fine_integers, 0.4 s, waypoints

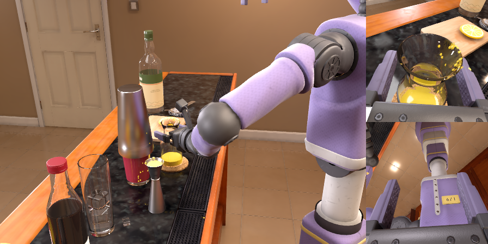R 327 37 456, 0 0 -100, 0 -100 0, 68. L 384 295 107, 99 2 -12, 2 -100 0, 68. Camera -422 791 538, 76 -52 -39, -57 -82 -2
32664,3661,45575,31380,18,-9,6800,38435,29465,10690,-23458,-266,-20690,6800

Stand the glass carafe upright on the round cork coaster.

32714,3677,45572,31389,18,5,6800,34729,29313,11418,-23452,-271,-20696,6800
